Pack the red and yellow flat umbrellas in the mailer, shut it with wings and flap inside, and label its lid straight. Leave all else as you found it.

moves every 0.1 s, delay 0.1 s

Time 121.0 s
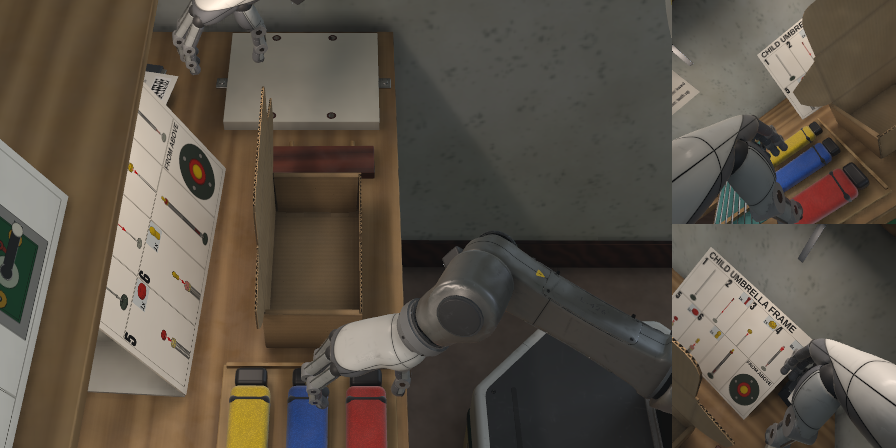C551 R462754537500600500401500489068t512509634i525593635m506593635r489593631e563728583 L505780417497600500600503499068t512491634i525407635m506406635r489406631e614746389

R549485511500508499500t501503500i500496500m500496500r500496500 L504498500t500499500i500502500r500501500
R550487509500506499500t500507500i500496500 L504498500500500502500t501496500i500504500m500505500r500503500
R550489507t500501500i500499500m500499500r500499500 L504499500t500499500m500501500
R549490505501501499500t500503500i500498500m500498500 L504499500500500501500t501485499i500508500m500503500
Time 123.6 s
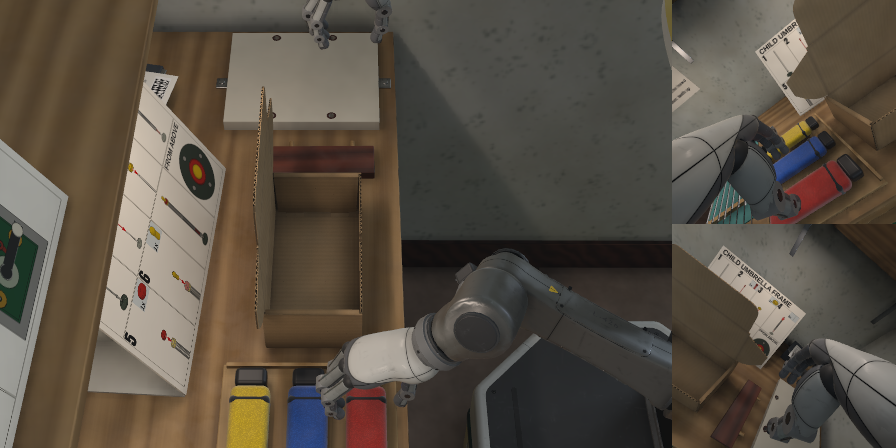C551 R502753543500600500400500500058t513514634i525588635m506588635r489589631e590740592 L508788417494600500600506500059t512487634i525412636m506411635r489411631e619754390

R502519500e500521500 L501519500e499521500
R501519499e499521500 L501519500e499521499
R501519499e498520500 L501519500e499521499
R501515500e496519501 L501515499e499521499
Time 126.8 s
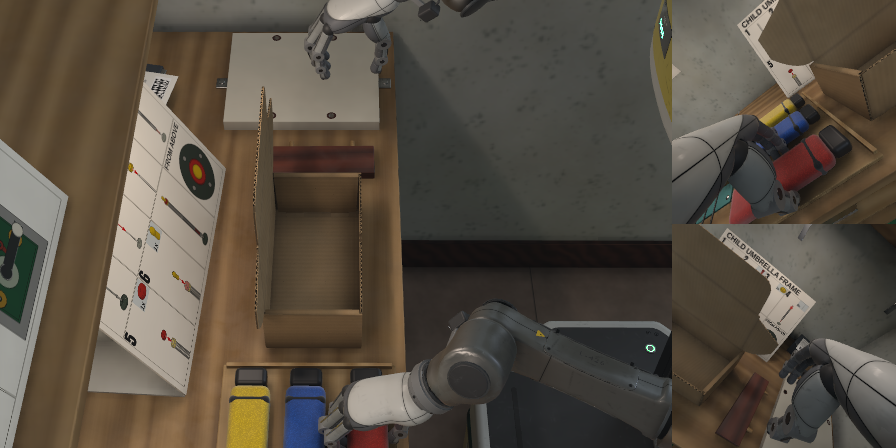C551 R502767543500600500400500500058t513514634i525588635m506588635r489589631e589755593 L507812417493600500600507501049t513482634i525417636m506416635r489416632e620769393

Lt502479497r500504499
Lt501479496
Lt502479496m500505499r500503500
L501496500t502479496
L501491500t502479496
L499481501t501479496
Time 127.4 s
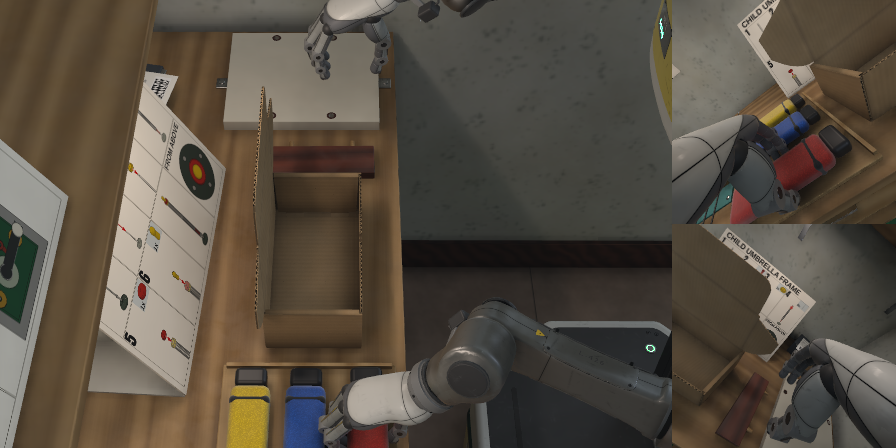C551 R502767543500600500400500500058t513514634i525588635m506588635r489589631e589755593 L507810417493600500600507501049t513482634i525417635m506416635r489416632e620769393

L497471503500500499500t501479496
L493463509500500497500t501479496r500504499
L488460515500500496500t501479496
L484465524500501496500t501479496
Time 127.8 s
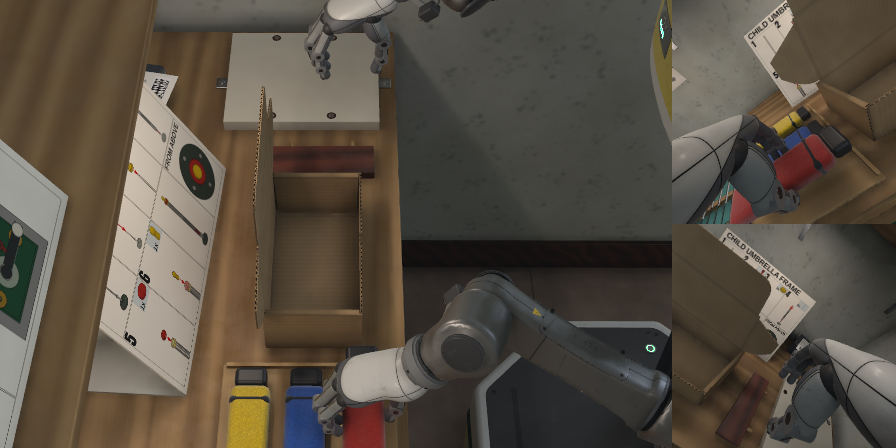C551 R502767543500600500400500500058t513514634i525588635m506588635r489589631e589755593 L504796420496600500600504501049t513482634i525417635m506417635r489416631e611770393

L483474532500501497500t501479496e458503515
L483484540500501498500t501479496r500503500e462503523
L484492545500500499500t501479496e466501524
L484495548t501479496e465497516
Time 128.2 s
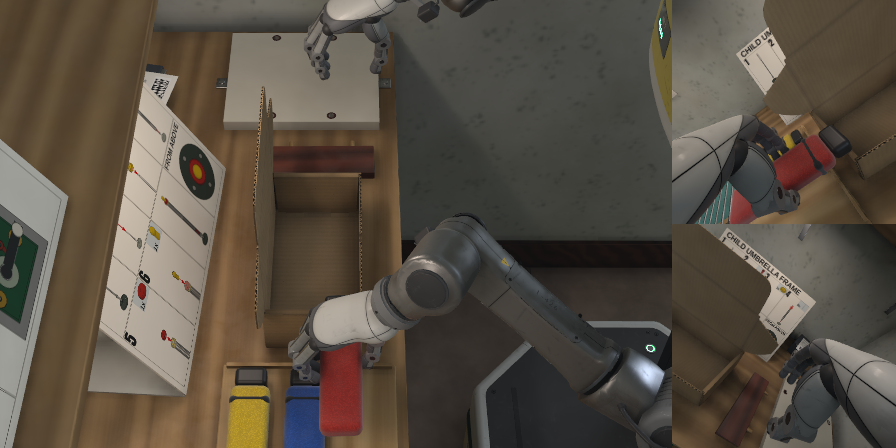C551 R502767543500600500400500500058t513514634i525588635m506588635r489589631e589755593 L497789437499600500600501500049t513482634i525417635m506416635r489416632e596771401

L484496548t501479496e461494507
L487497548t501479496e462493507
L490499548t501479496r500504499e464492509
L495499549t501479496e465491509
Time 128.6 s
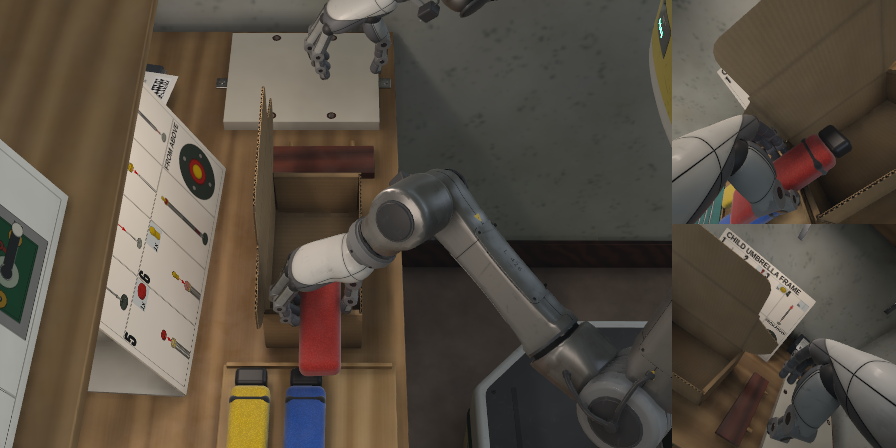C551 R502767543500600500400500500058t513514634i525588635m506588635r489589631e589755593 L491789455500600500600500501049t513482634i525417635m506416635r489416632e584769404

L499500550t501479496e463488507
L501500549t501479496r500503499e461485506
L501501547t501479496e460483508
L501501538t501479496e469486511
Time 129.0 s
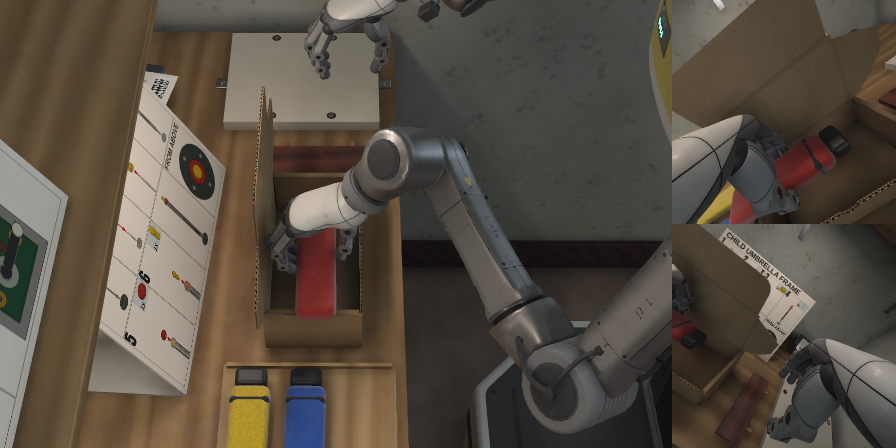C551 R502767544500600500400500500058t513514634i525588635m506588635r489589631e589755593 L490789477499600499600501500049t513482634i525417635m506417635r489416631e568764408

L501500526t501479496
L501499514t501479496
Lt501479496
Lt501479496
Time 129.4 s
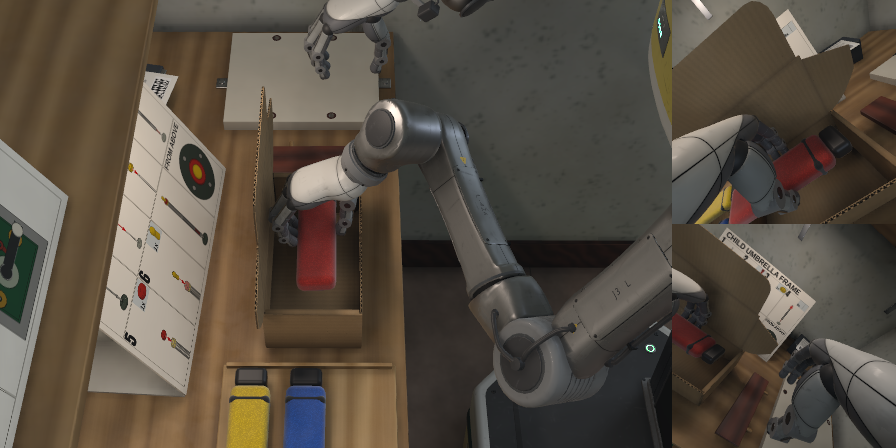C551 R502767544500600500400500500058t513514634i525588635m506588635r489589631e590755593 L490790487499600500600501500049t513482634i525417635m506417635r489416631e560761413

Lt501479496
Lt501479496
Lt501479496
L501500499t501479496
L501505499t501479496
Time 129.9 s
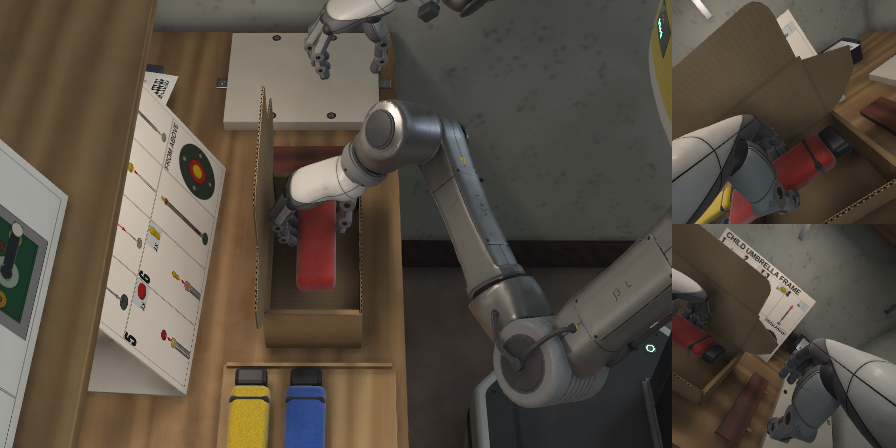C551 R502767544500600500400500500058t513514634i525588635m506588635r489589631e590755593 L490790487499600500600501500049t513482634i525417635m506417635r489416631e560761413

L501513499t501479496
L501523499t501479496
L501530499t501479496
L501531499t501479496e505503499
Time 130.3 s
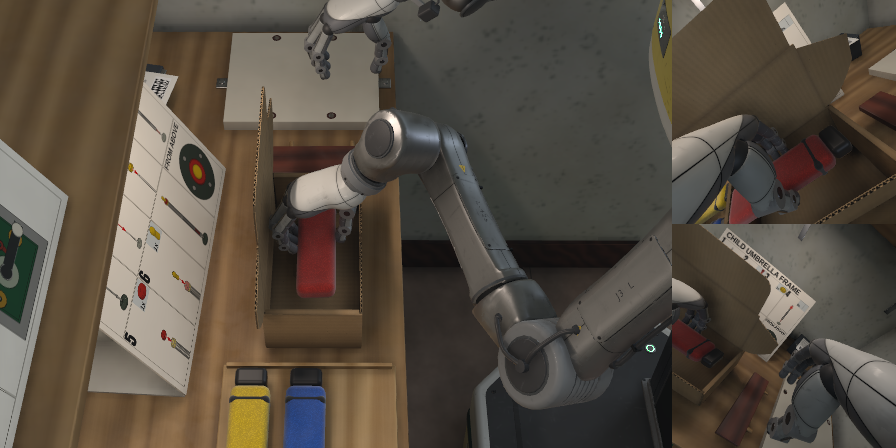C551 R502767544500600500400500500058t513514634i525588635m506588635r489589631e590755593 L490798487500600500600500500049t513482634i525417635m506417635r489416631e563763413

L501529499t501479496e503502499
L500523498t501479496
L501517499t501479496
L501511499t501479496r500502500
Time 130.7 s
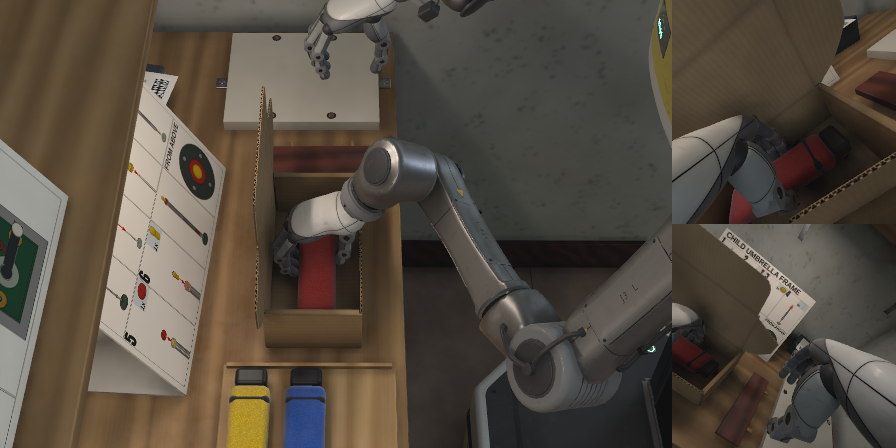C551 R502767544500600500400500500058t513514634i525588635m506588635r489589631e589755593 L490810487500600500600500500049t513482634i525417635m506417635r489416631e565763413

L501506499t501479496
L501502499t501479496
Lt501479496r500503500
Lt501479496
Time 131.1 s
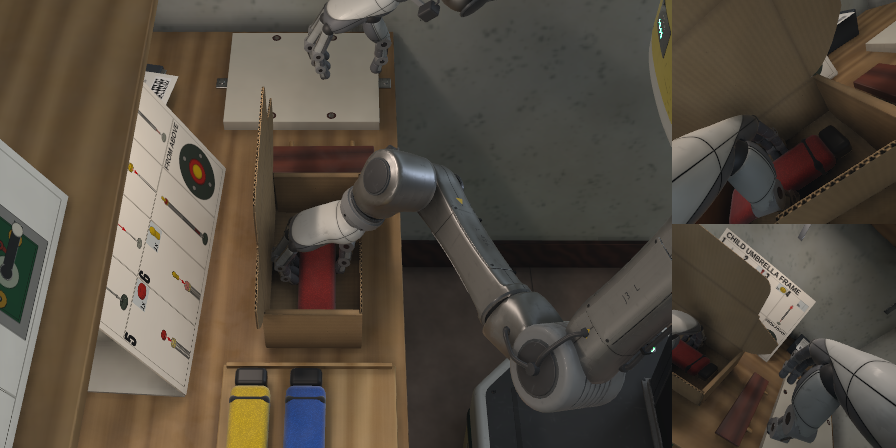C551 R502767544500600500400500500058t513514634i525588635m506588635r489589631e589755593 L490812487499600500600501500049t513482634i525417635m506416635r489416631e565764413

Lt501479496
Lt501479496
L501500499t501481497i499511499
Lt500491499i500505499m500502499r500501500
Lt500501500i500499500m500499500r500499500
hold
Li500499500m500499500r500499500
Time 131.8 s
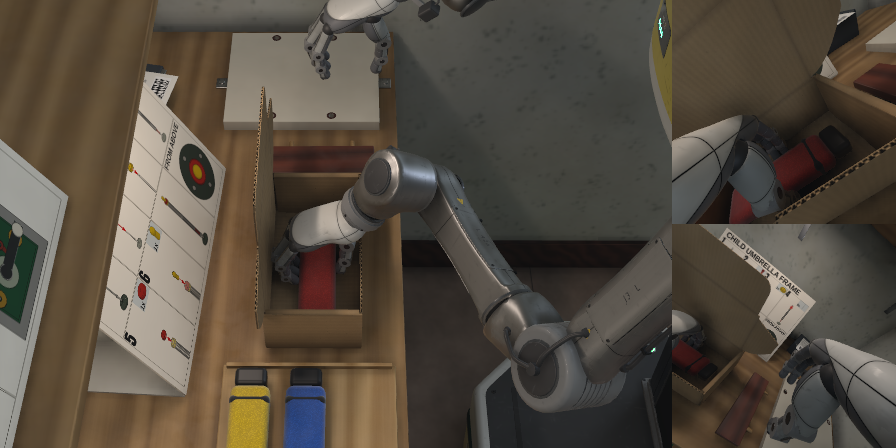C551 R502767544500600500400500500058t513514634i525588635m506588635r489589631e589755593 L490812487499600500600501500051t513483634i525417635m506416635r489416631e565764413

Lt500500499i500499500m500499500r500499500
Lt500501500i500498500m500498500r500497500
Lt499504500i500496500m500496500r500496500
Li500497500m500497500
Lt500502500
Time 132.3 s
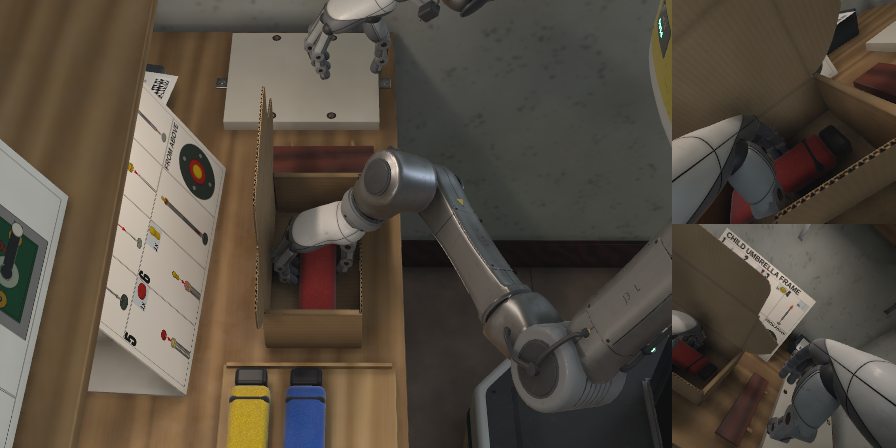C551 R502767544500600500400500500058t513514634i525588635m506588635r489589631e589755593 L490813487499600500600501500056t513486634i525414635m506413635r489412631e565764413

hold
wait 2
L500492499
L501482499
L501468499
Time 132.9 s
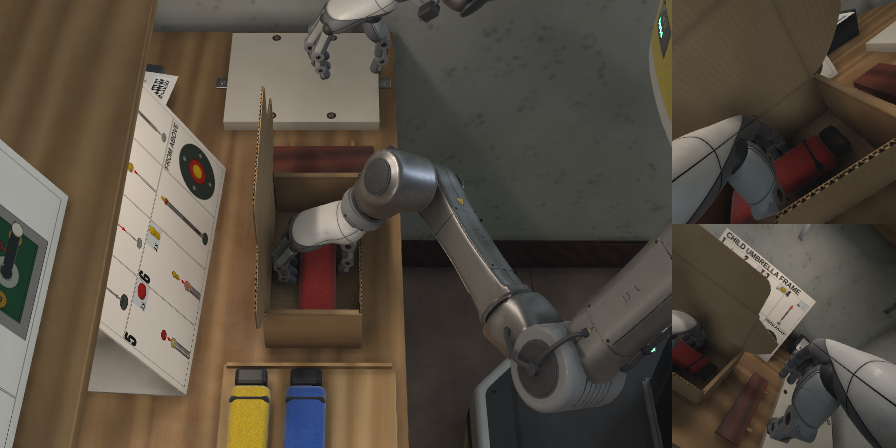C551 R502767544500600500400500500058t513514634i525588635m506588635r489589631e589755593 L490810487499600500600501500059t512488634i525412635m506412635r489411631e565764412

L501456499e488494499
L501455491t500499500e488493494
L501463480e492494486
L501477466e500496475
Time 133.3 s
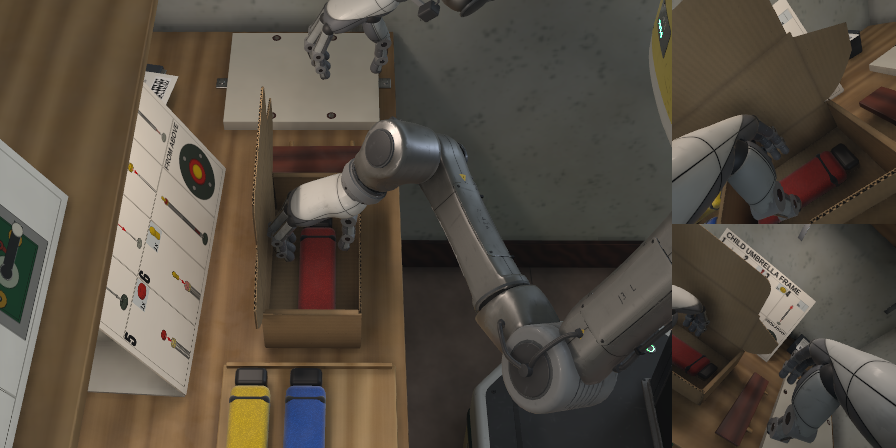C551 R502767544500600500400500500058t513514634i525588635m506588635r489589631e589755593 L490796485499600500600501500060t512488634i525412635m506412635r489411631e562762411

L501490453e507497464
L501498445e513497457
L501499443e515495456
L501499444e516492456
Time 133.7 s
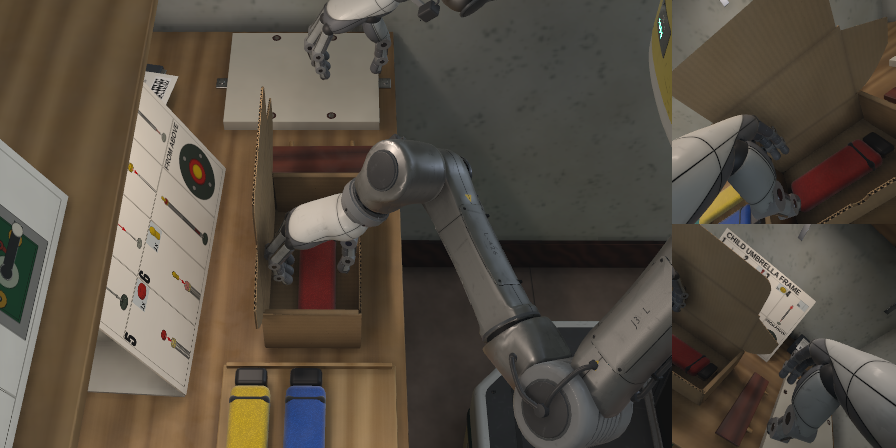C551 R502767543500600500400500500058t513514634i525588635m506588635r489589631e590755593 L490790464499600500600501500059t512487634i525412635m506412635r489411631e567760391

L502500444e517490457
L500500445e517487459
L497500446e515485461
L488502451500500499500
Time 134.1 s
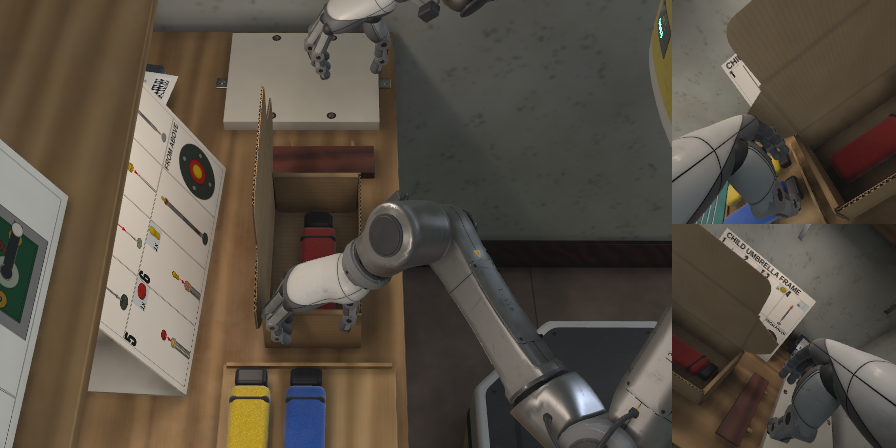C551 R502767543500600500400500500058t513514634i525588635m506588635r489589631e590755593 L490790440499600500600501500059t512487634i525412635m506412635r489411631e575755373

L476506458500500498500
L465509465499500497500
L459510470499499497500
L464513477
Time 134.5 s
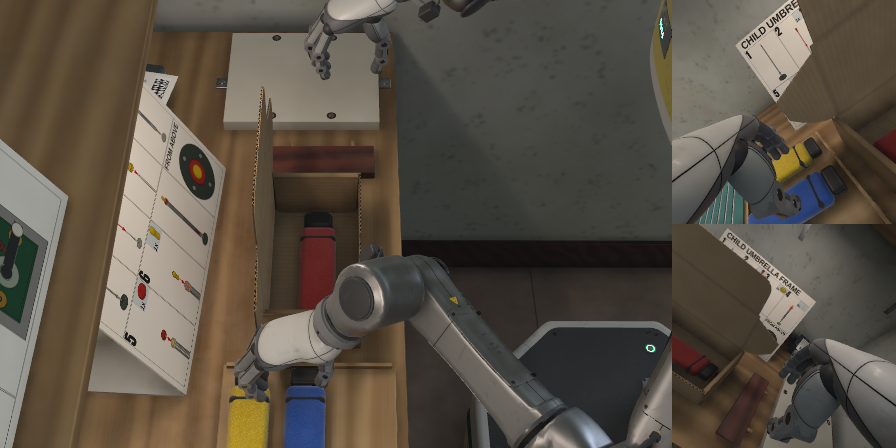C551 R502767543500600500400500500058t513514634i525588635m506588635r489589631e589755593 L479793423503600500600497500059t512487634i525412635m506412635r489411631e570749367

L473517483500500500500
L486517491500500500500
L496515497
L500509501
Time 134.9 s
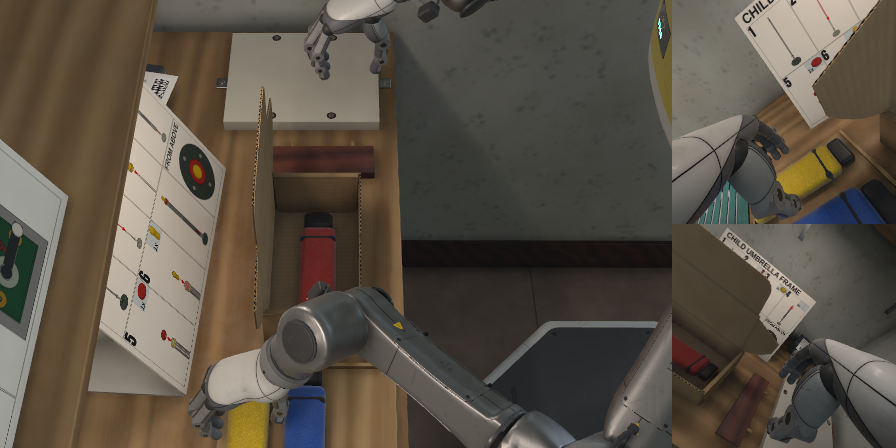C551 R502767543500600500400500500058t513514634i525588635m506588635r489589631e590755593 L469800416505600500600495500059t512487634i525412635m506412635r489411631e566748369

L501504501
hold
hold
L501501500
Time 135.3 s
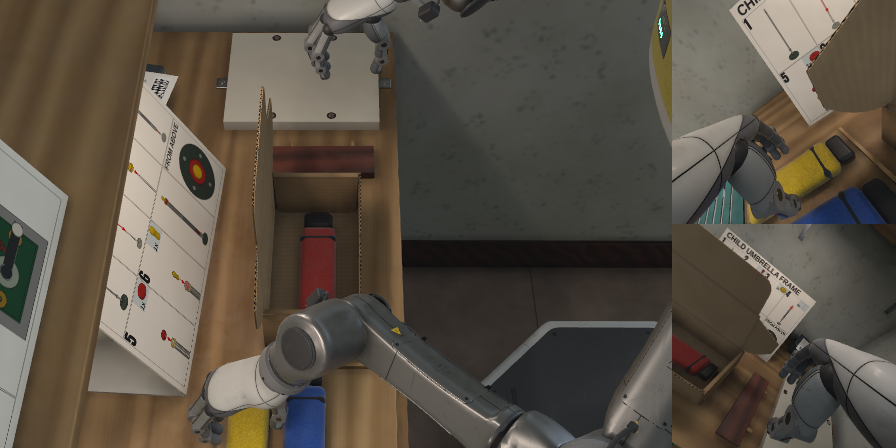C551 R502767543500600500400500500058t513514634i525588635m506588635r489589631e590755593 L468802417505600500600495500059t512487634i525412635m506412635r489411631e566749369

L501505500
L500510501e498501502
L500514501
L500514501
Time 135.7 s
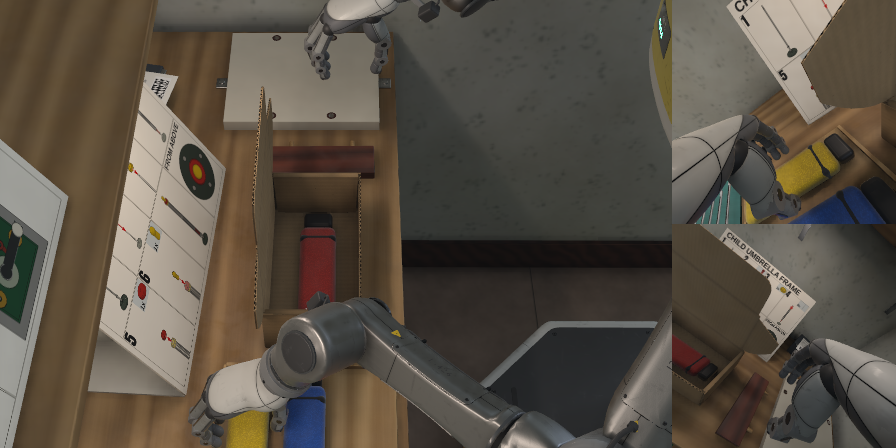C551 R502767543500600500400500500058t513514634i525588635m506588635r489589631e589755593 L468805417505600500600495500059t512487634i525412635m506412635r489411631e566749370

L501513501
L501510500
L501506500
L501502500
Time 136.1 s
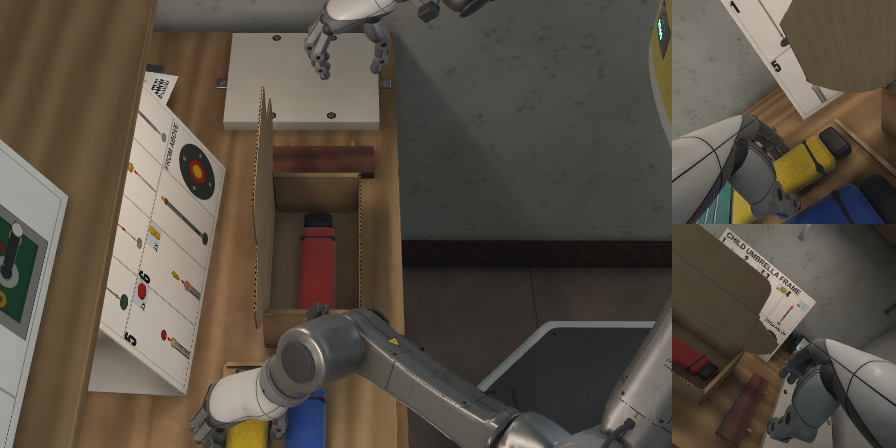C551 R502767543500600500400500500058t513514634i525588635m506588635r489589631e589755593 L468811417505600500600495500058t513486634i525412635m506412635r489411631e567751372

hold
hold
Lt501497500i500504500m500503500r500504500
Lt501493500i500507500m500507500r500507500
Lt502490500i500510500m500510500r500510500
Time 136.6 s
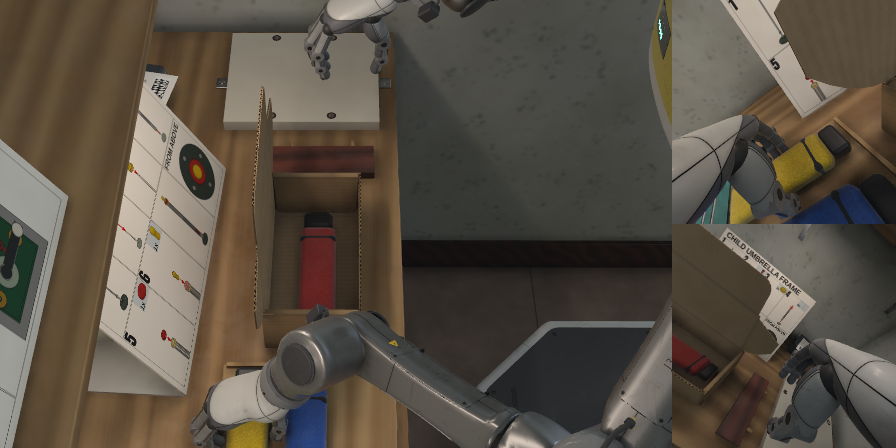C551 R502767543500600500400500500058t513514634i525588635m506588635r489589631e589755593 L468811417505600500600495500057t513486634i525413635m506412635r489412631e567751372

Lt500498500i500499500m500510500r500506500
Lt500492499i499502499m500499499r500501500
Lt501483498i499506499m500499499r500502499
Lt502476496i499511499m500502499
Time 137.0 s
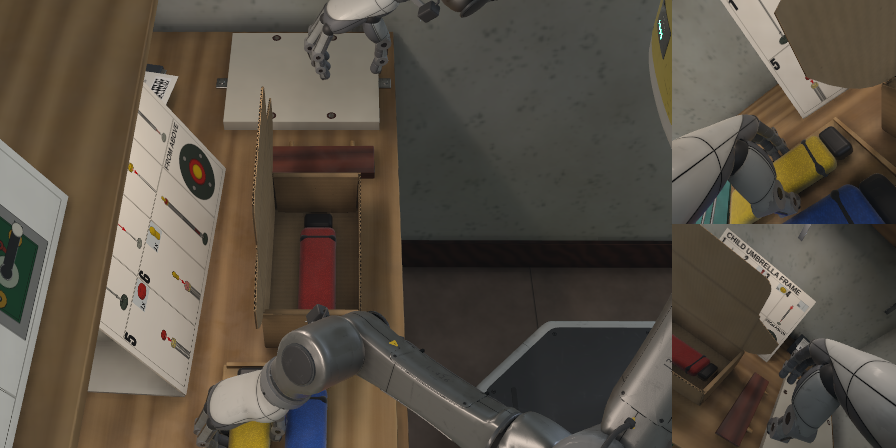C551 R502767543500600500400500500058t513514634i525588635m506588635r489589631e589755593 L468811417505600500600495500051t513485634i525417635m506418636r489418632e567751372

Lt501479496m500505499
Lt501479496i499513498m500507499
Lt501479496
Lt501479496
Lt501479496r500503500
L501496500t501479496
L502490500t501479496
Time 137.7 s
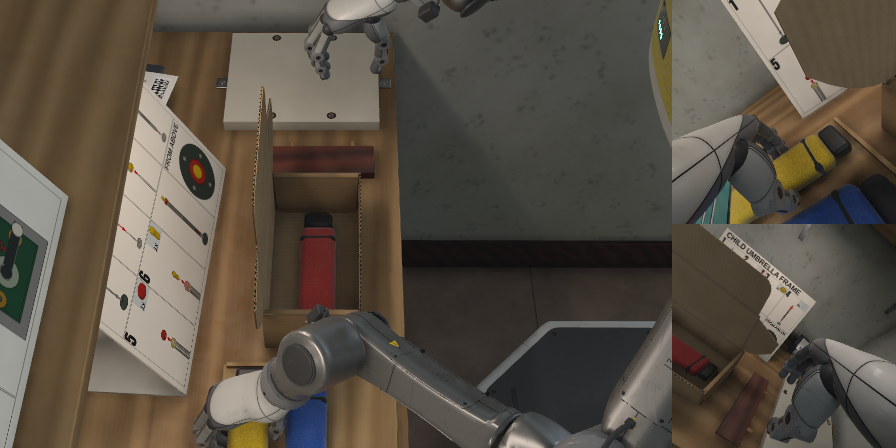C551 R502767543500600500400500500058t513514634i525588635m506588635r489589631e589755593 L468811417505600500600495500049t513482634i525417636m506416635r489416631e567751372

L505481500t501479496
L511473501500500501500t501479496
L521469504t501479496
L533469507500500502500t501479496
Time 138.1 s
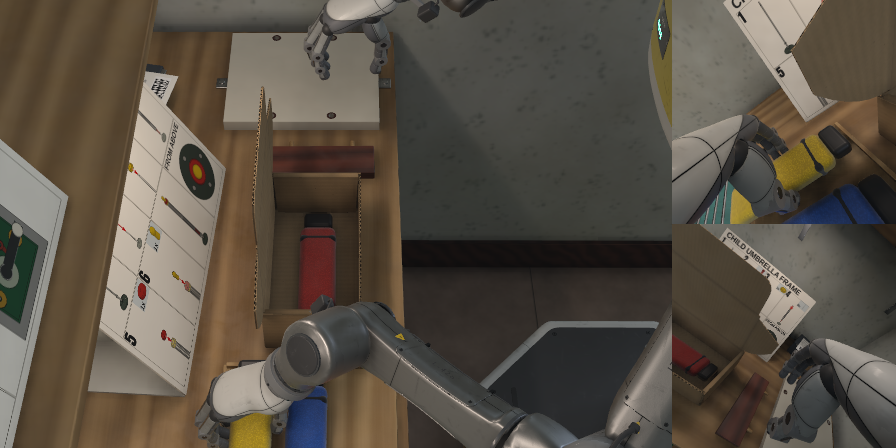C551 R502767543500600500400500500058t513514634i525588635m506588635r489589631e589755593 L470805417504600500600496500049t513482634i525417636m506416635r489416632e568750369

L540472511500500503500t501479496e522501488
L540475518500500502500t501479496
L531480529500500501500t501479496
L519486541t501479496
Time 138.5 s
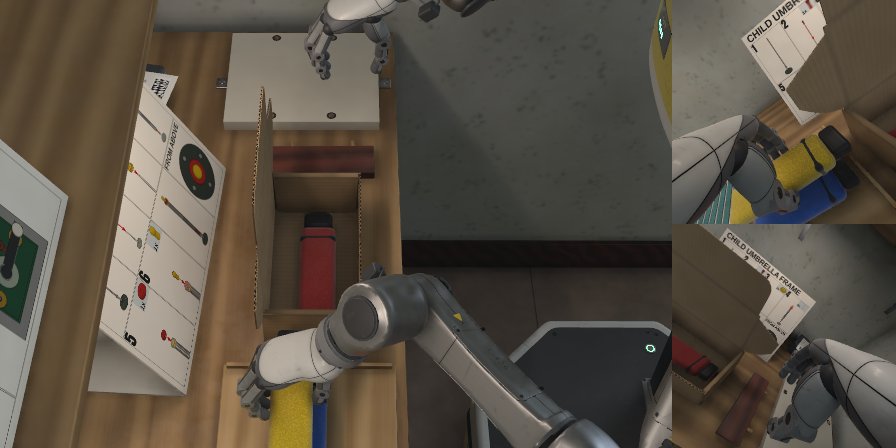C551 R502766543500600500400500500058t513514634i525588635m506588635r489589631e589755593 L487791424500600500600500501049t513482634i525417636m506416635r489416632e578752366

L509492550t501479496r500504499
L504496555t501479496
L502499555t501479496e478511540
L502500555500501500500t501479496r500503499e479509540
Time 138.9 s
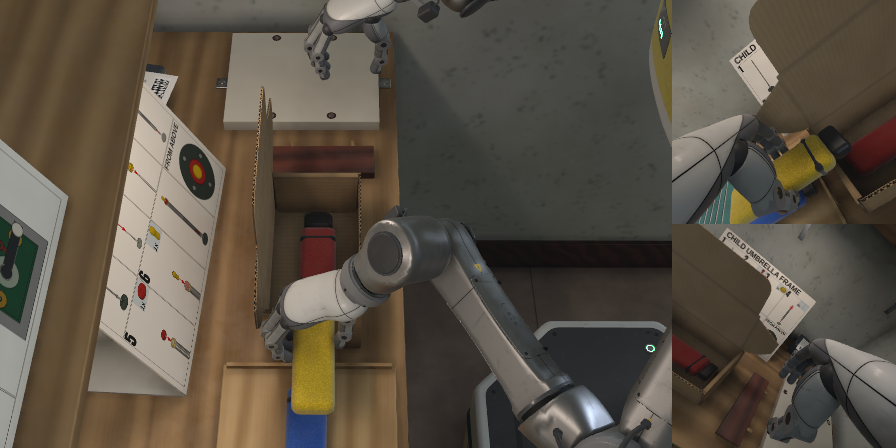C551 R502767543500600500400500500058t513514634i525588635m506588635r489589631e589755593 L490789445500600500600500501049t513482634i525417636m506417635r489417631e571758381

L501499554t501479496e481508543
L501499554t501479496e482507545
L501499554t501479496e483504544
L501500552t500479496e485502544
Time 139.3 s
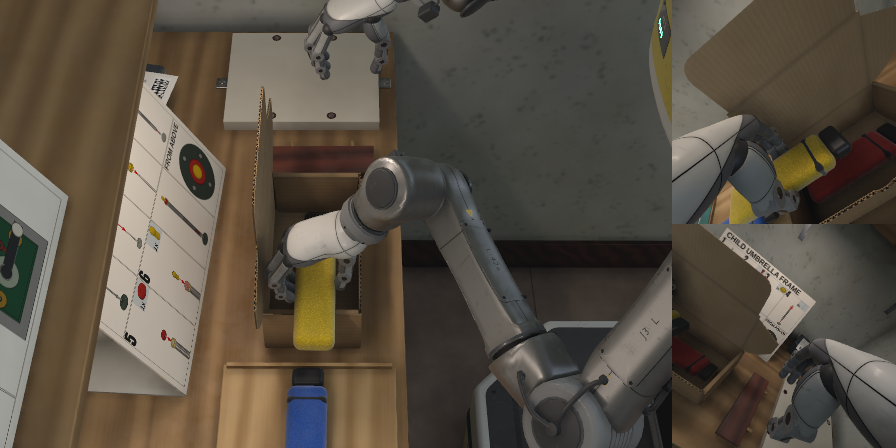C551 R502767543500600501400500500058t513514634i525588635m506588635r489589631e589755593 L490789468500600500600500500049t513482634i525417636m506416635r489416631e563761400

L501499545t500479496e488500538
L502499533t500479496e492499528
L502499518t500479496e495499516
L501498506t500479496
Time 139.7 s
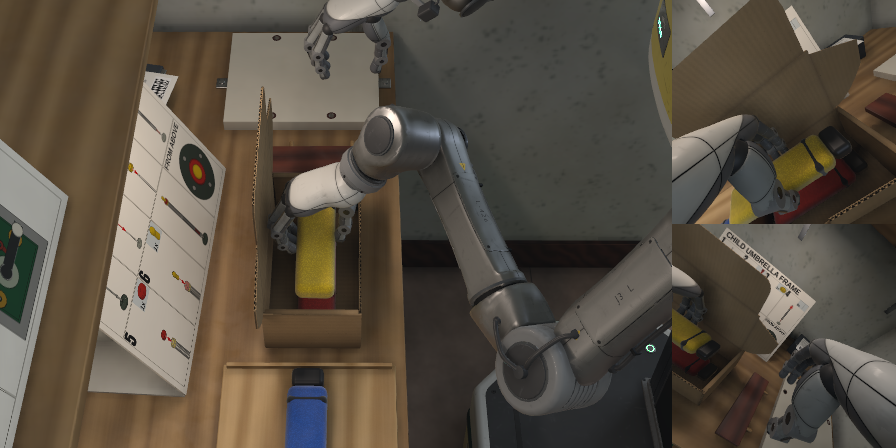C551 R502767544500600500400500500058t513514634i525588635m506588635r489589631e590755593 L490790485500600500600500500049t513482634i525417636m506416635r489416631e560761411

Lt500479496
Lt500479496
Lt500479496
Lt500479496r500502500
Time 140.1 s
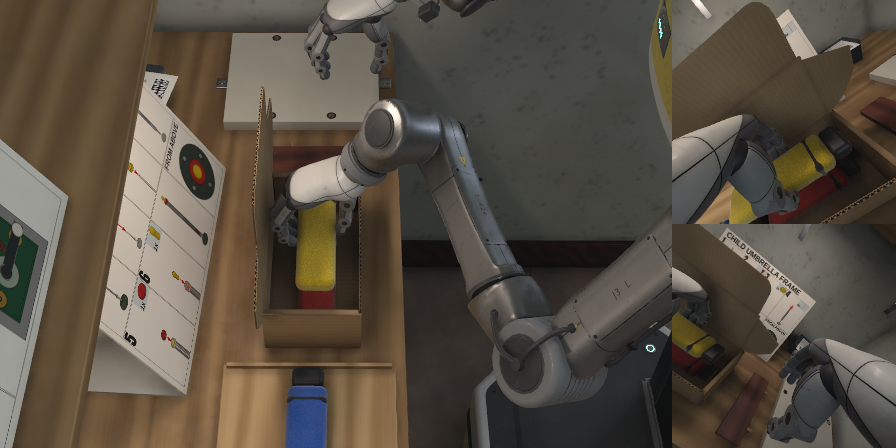C551 R502767544500600500400500500058t513514634i525588635m506588635r489589631e590755593 L490790487500600500600500500049t513482634i525417636m506416635r489416631e560761413

Lt500479496
Lt500479496
L500499499t500479496r500503500
Lt500479496
Lt500479496
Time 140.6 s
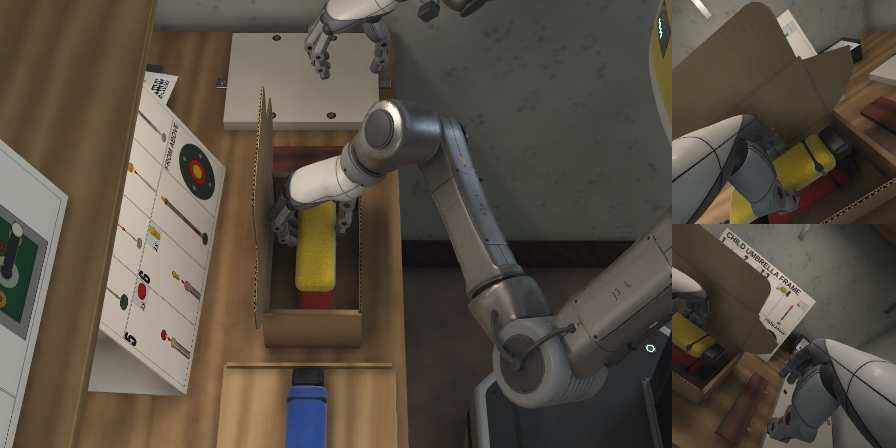C551 R502767544500600500400500500058t513514634i525588635m506588635r489589631e590755593 L490790487500600500600500500049t513482634i525417636m506416635r489416632e560761413

Lt500479496
L501499499t500479496
L501502499t500479496
L501508499t500479496
L501515499t500479496
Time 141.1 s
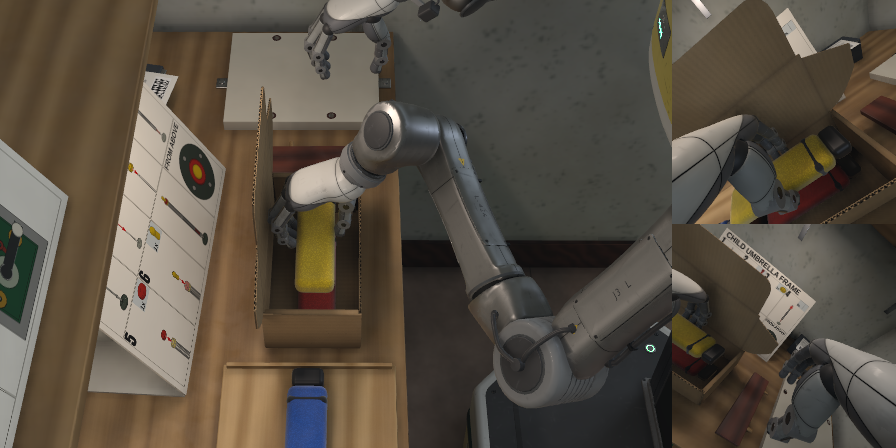C551 R502767544500600500400500500058t513514634i525588635m506588635r489589631e590755593 L490792487500600500600500500049t513482634i525417636m506416635r489416632e560761413

L500520499t500479496
L500521499t500479496
L501520499t499479496
L501516499t499479496
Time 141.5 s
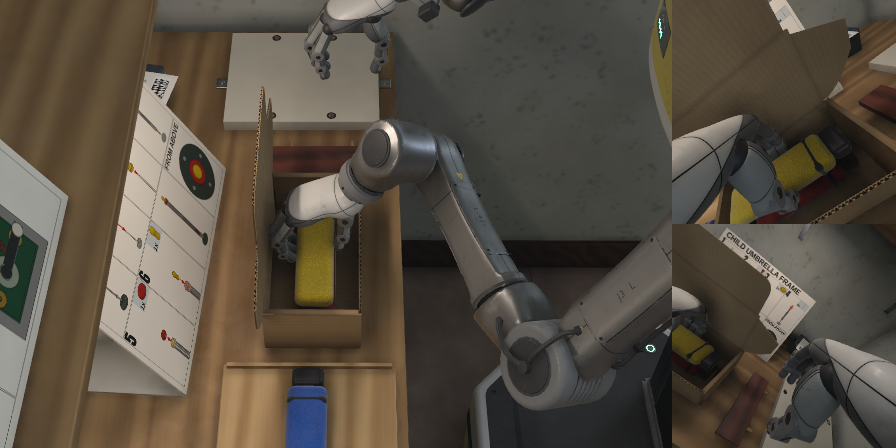C551 R502767544500600500400500500058t513514634i525588635m506588635r489589631e590755593 L489800487500600500600500500049t513482634i525417636m506416635r489416632e562762413

L501512499t499479496
L501507499t499479496
L501504499t499479496e498499499
Lt499479496e497498499
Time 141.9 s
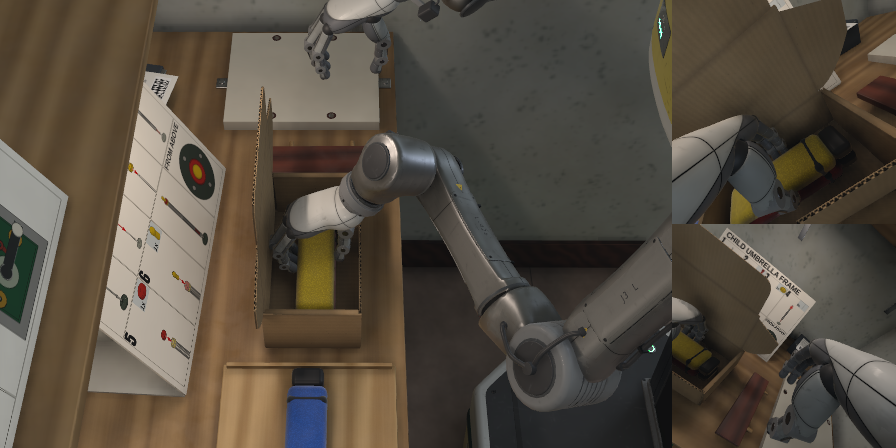C551 R502767544500600500400500500058t513514634i525588635m506588635r489589631e590755593 L490805487500600500600500500049t513482634i525417636m506416635r489416632e564763413

Lt499479496i500512498
Lt499479496
Lt499479496
Rt500502500i500498500m500498500r500498500 L501500499t499484498i499509499m500505499
Rt501505500i500495500m500495500r500495500 Lt500495500i500503500m500502500r500501500
Rt501508500i500492500m500492500r500492500 Lt500501500i500499500m500499500r500499500
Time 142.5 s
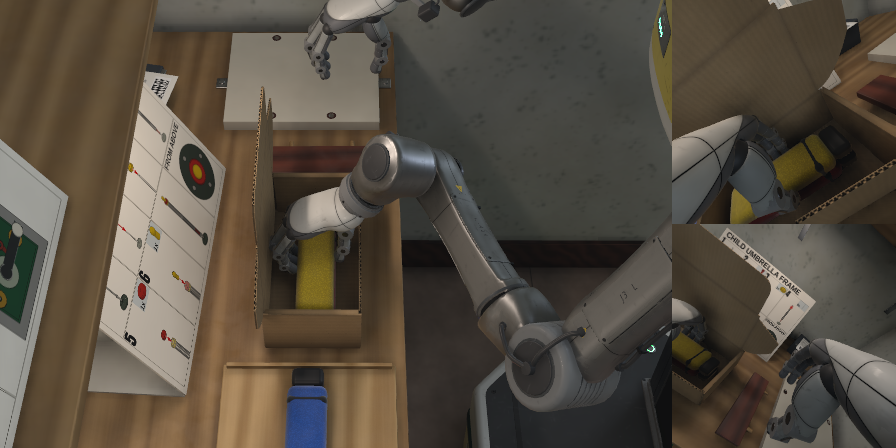C551 R502767544500600500400500500056t513515634i525587635m506587635r489588631e590755593 L490805487500600500600500500049t513482634i525417636m506416635r489416632e563763412

Rt502510500i500490500m500490500r500490500
Rt501504500i500495500m500495500r500495500 Li500499500m500499500r500499500
Rt500503500i500495500m500495500r500495500 Lt500501500i500499500m500499500r500499500
Rt500503500r500497500 Lt500503500i500497500m500497500r500497500
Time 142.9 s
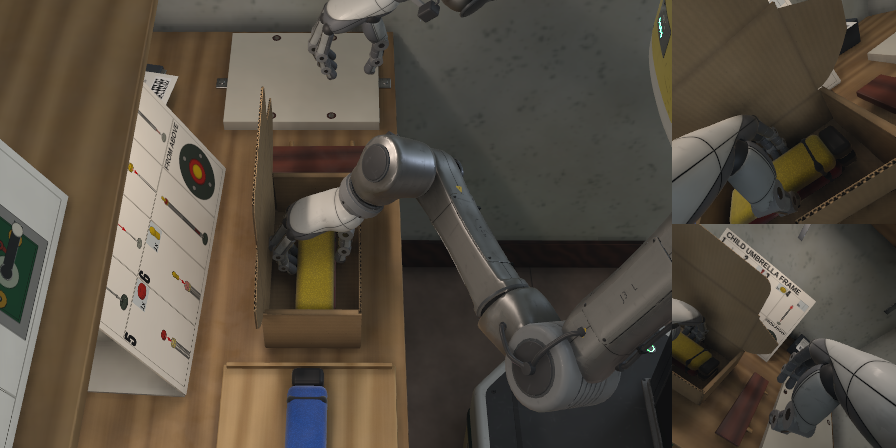C551 R502767544500600500400500500038t514523634i525578635m506577635r489579631e590755593 L490806487500600500600500500053t513484634i526415636m507415636r489415632e563763412

Rt500502500i500498500m500499500r500497500 Lt499504500i500496500m500496500r500496500
Rt501511498i500494499m500497499 Li500497500
Rt500501500i500499500m500499500 Lt500501500
Ri500501500m501500500 Lm500498500
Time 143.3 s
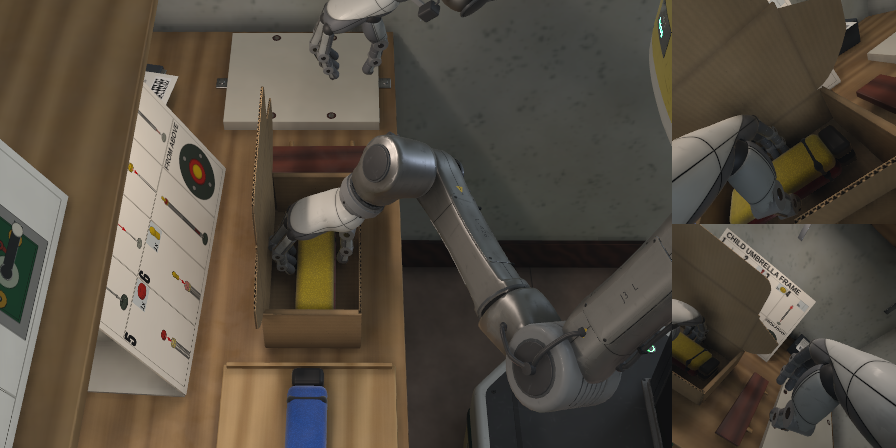C551 R502767544500600500400500500027t515530633i525572635m506574635r489576631e590755593 L490806487500600500600500500060t512488634i526411636m507412636r489411632e564763412

Rm500501500 Lm500498500
R501499499499500500500m500501500 L500497500m500497500
R499498499497500500500 L500489500
R498497499495500500500 L501479499m500498499
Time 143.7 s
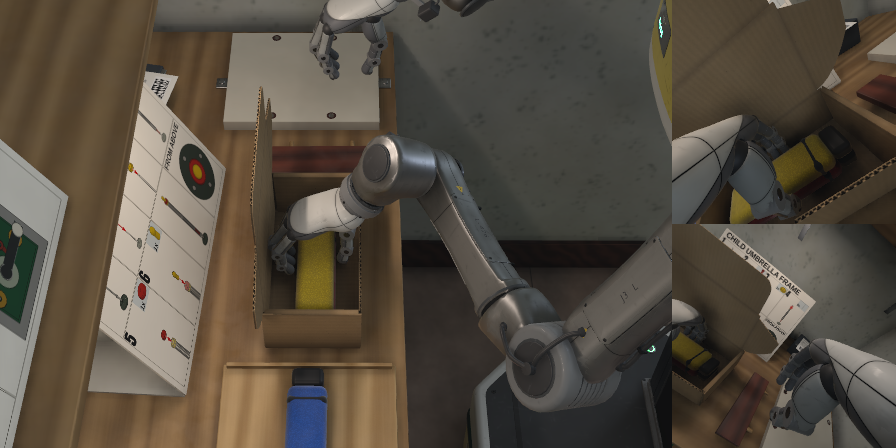C551 R502767543500600499400500500032t515527634i525575635m507575635r489575631e590755593 L490805487500600500600500500060t512487634i526411636m507411636r489411632e563763412

R495497498492500500500 L503466495
R493496498488500500500 L505457490500500501500e492496492
R491495498486501501500 L509456480500500503500m500501500e496496483
R491495498485501501500 L511460469499500503500e502498476
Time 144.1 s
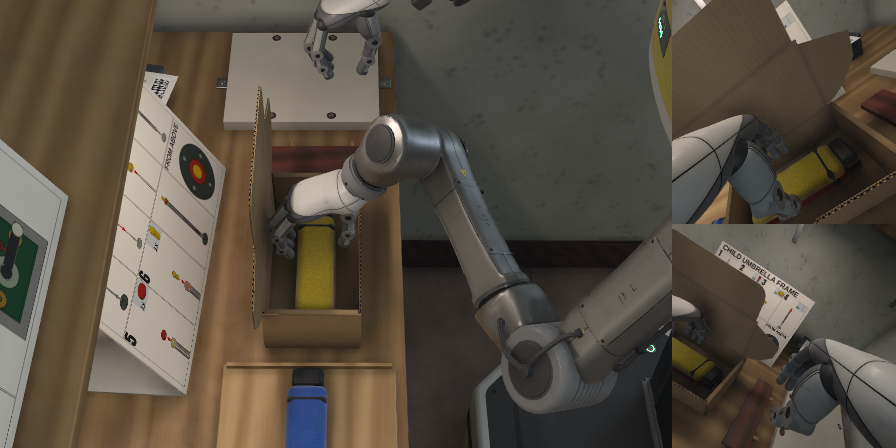C551 R500766543501599488400501500032t515526634i525575635m507575635r489575631e591755593 L490792485499600501600501500061t512487634i526411636m507410635r489411632e562762411

R491495497484500501500 L509464460499500503500i499500500m500502501e504497470
R491496498484500501500 L505467456500500504500e503495466
R490496498485500500500 L501467455500500504500t500499500m500501500e503492465
R488497498485500500500 L500468455499500504500e503490466
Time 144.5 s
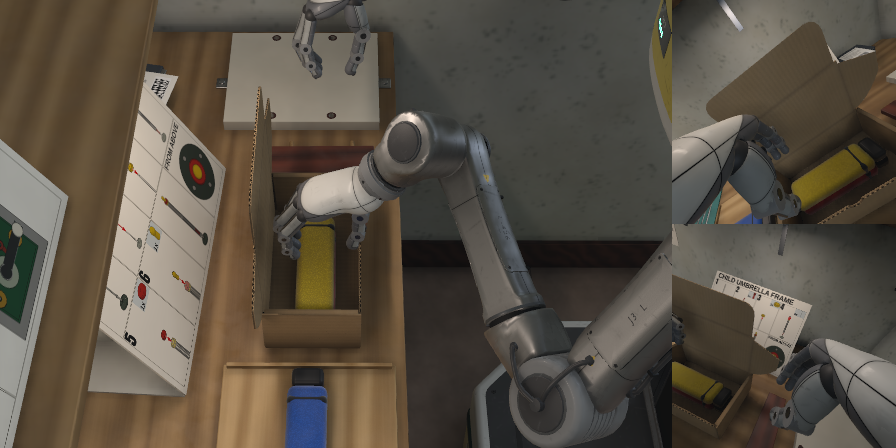C551 R495764541500593462400500500032t515526634i525575635m507575635r489575631e593757592 L493775467492600501600508500060t512487634i525411636m507411636r489411632e564760394

R483497499484500501500 L497469456499500504500e502488467
R479498500484501501500 L493472459500500503500e500488469
R474498501484501500500 L480481468500500503500e494487478
R471499501485500500500 L467490478499500503500e487487487
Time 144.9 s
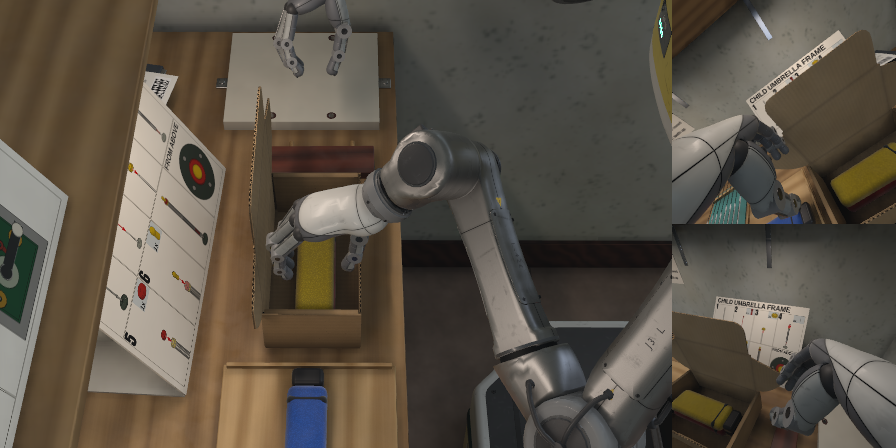C551 R487763540500581442400500500032t515526634i525575635m507575635r489575631e590757590 L490763450486599501599514500059t512487634i525411636m507412635r489411632e564755382

R470499501486500501500 L456497486e481486495
R473499501486501501500 L454501490500499502500e480487500
R481499501490501501500 L462501493
R488499500494501501500 L475500495500500503500
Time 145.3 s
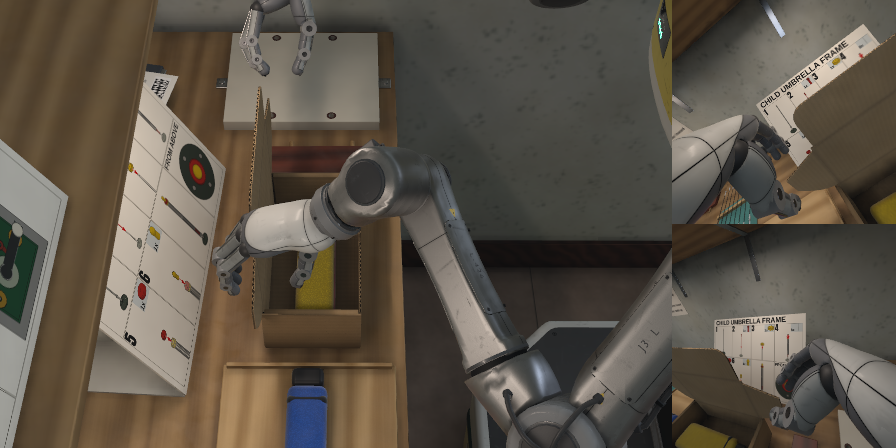C551 R474762540500567426400500500032t515526634i525575635m507575635r489575631e583757587 L471762444484599500599516501059t512487634i525411636m507412635r489411632e556749381

R495498500497501501500 L489499498
L498499499
R501499499500500500500
R501499499
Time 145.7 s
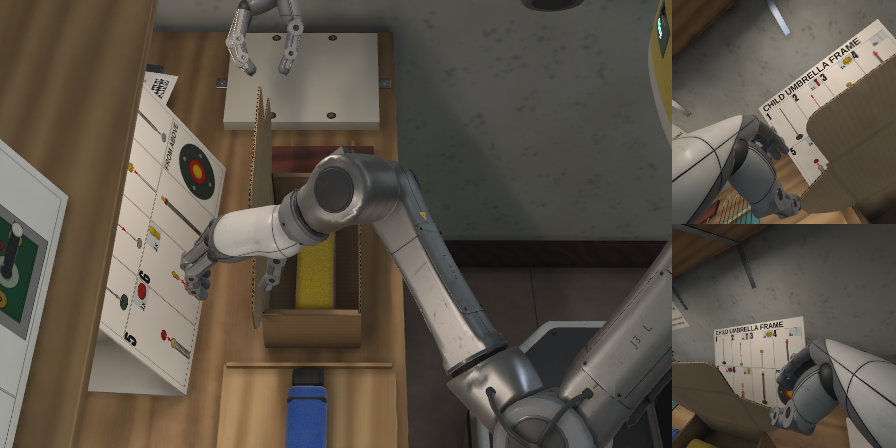C551 R472762540499564423400500500032t515526634i525575635m507575635r489575631e582757586 L467762443482598500598518500059t512487634i525411636m507412635r489411632e555749381

hold
hold
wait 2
L502500500
hold
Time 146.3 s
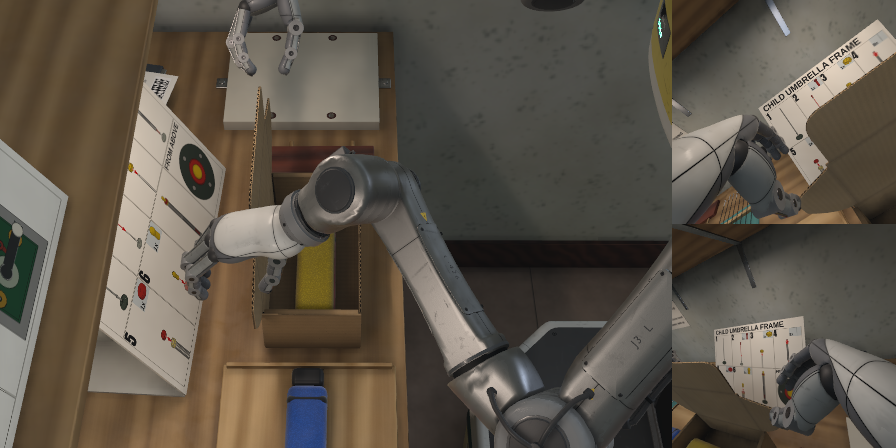C551 R472762540500564423400500500032t515526634i525575635m507575635r489575631e582757586 L467762443482598500598518500059t512487634i525411636m507412635r489411632e555749381

L501499500
hold
hold
L501500506t499504500i500497500m500496500r500497500
L501500515t499507500i500493500m500492500r500493500
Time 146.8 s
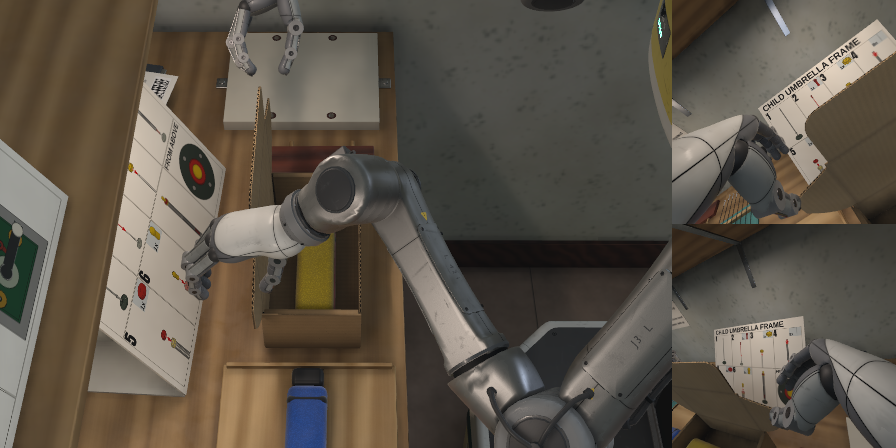C551 R472762540500564423400500500032t515526634i525575635m507575635r489575631e582757586 L467762444482598500598518500060t512487634i525411636m507411635r489410632e555749382

L501501527t498510500i500490500m500490500r500490500
L501501537t498511499i500489499m500490500r500489499
L501501542t498511499i500490499m500490500r500489499e485501531
L501502544500501500500t498511499i500493500m500489500r500490500
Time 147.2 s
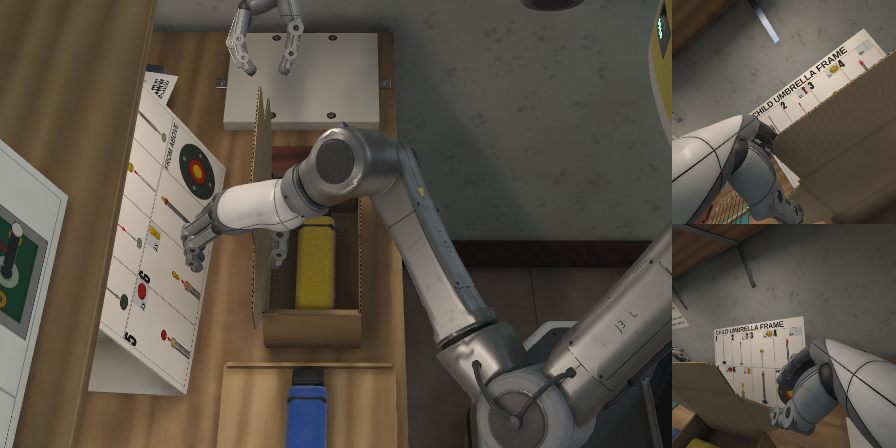C551 R472762540500564423400500500032t515526634i525575635m507575635r489575631e582757586 L467763459482598500598518500087t510500634i525397635m507398635r489397631e550750393

L502503542500501501500t498510499i500491500m500490500r500492500
L505503540501501502500m500493500r500494500
L509505535501501507500i500496500
L513508527500500512500e509510512
